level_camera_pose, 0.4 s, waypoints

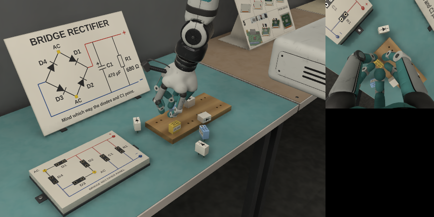R 22 530 852, -26 96 12, 80 15 58, 26, tips 0 -22 146, 22 -7 146, 12 16 147, 12 -17 93, -19 -6 146. Camera 632, 0 53 85, 100 -1 0
R505633463474596512580515558026t500500500i500500500m500500500r500500500l500500500

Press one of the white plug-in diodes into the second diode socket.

R527633476477594524596526491027t500499500m500501500
